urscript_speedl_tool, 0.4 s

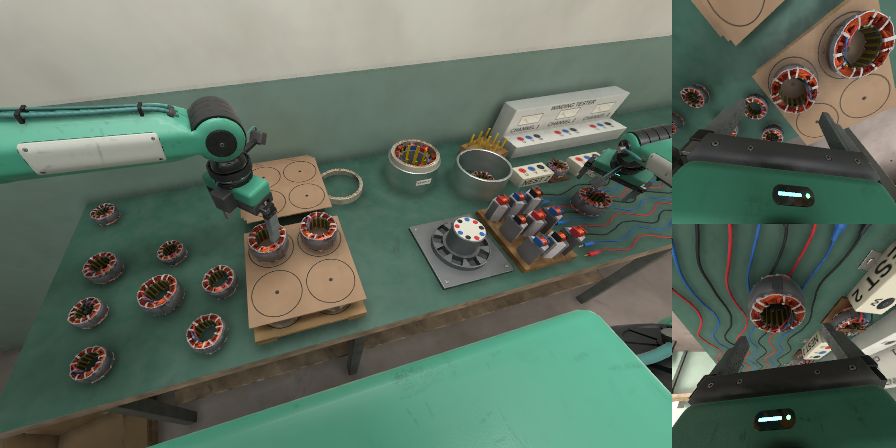R 772 528 585, 39 87 31, -61 -1 79, 110. L -173 418 353, -1 100 0, 87 1 -50, 110. Base. Head -16 50. Camera 612, 0 77 64, 100 0 0

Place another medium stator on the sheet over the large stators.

speedl(in_tool([0.000, 0.000, -0.001, 0.00, 0.00, 0.00]), a=5) # right
rq_move(0) # right
speedl(in_tool([-0.148, -0.137, 0.070, 0.00, 0.00, -0.11]), a=5) # left
rq_move(1) # left
set_base([0.000, 0.000, 0.000])
set_head([0.00, 0.00])
